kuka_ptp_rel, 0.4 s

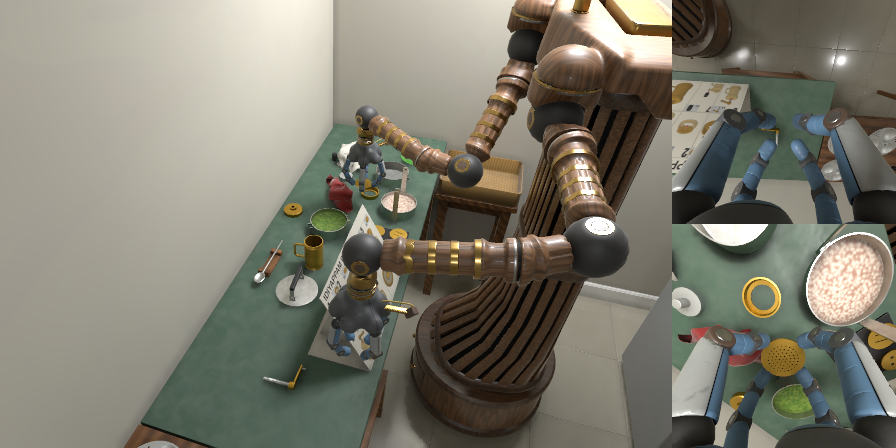R joints -69 50 96 110 -50 -98 -130, 581 -171 122, 0 0 -100, 0 100 0, 60, tips 0 -41 179, 39 0 179, 0 39 178, -41 0 178. L joints 95 89 -98 97 88 -82 -48, 498 720 304, 0 0 -100, -64 77 0, 40, tips 0 30 179, 29 0 179, 0 -30 179, -29 0 179. Torso joints 506. Base. Camera 445 1410 1246, 12 -75 -65, -99 -16 1

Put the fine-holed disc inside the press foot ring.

R: PTP_REL {A1 5.31, A2 0.13, A3 1.53, A4 4.79, A5 -0.06, A6 -1.84, A7 0.28}
R: GRIP(45.3)
L: PTP_REL {A1 0.01, A2 -0.05, A3 -0.02, A4 -0.13, A5 0.00, A6 0.03, A7 -0.14}
L: GRIP(39.7)
